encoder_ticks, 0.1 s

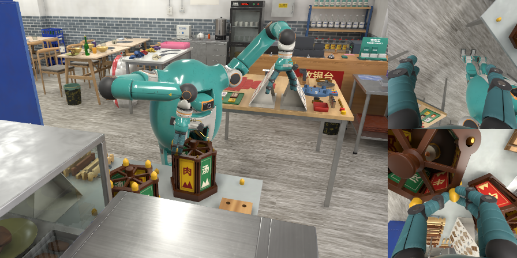R joints 97 65 -75 105 98 -99 87, 442 -229 210, -6 -17 -98, 90 -43 2, 9, tips 0 -13 144, 12 13 146, -12 14 146. L joints 6 136 21 109 -43 86 -60, 340 328 370, 0 0 -100, 0 -100 0, 126, tips 0 75 145, 12 -74 147, -12 -74 147. Torso joints 473. Base. Camera 1453 -594 756, -85 36 -39, 39 92 0
3156,2791,1199,3247,3164,925,3033,9,0,-13,144,12,13,146,-12,14,146,2115,3598,2286,3286,1560,3025,1362,126,0,75,145,12,-74,147,-12,-74,147,473,0,0,2048

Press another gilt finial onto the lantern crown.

3155,2790,1199,3246,3165,925,3032,9,0,-14,144,12,14,146,-12,16,146,2114,3598,2286,3286,1561,3024,1361,126,0,75,145,12,-74,147,-12,-74,147,473,0,0,2048
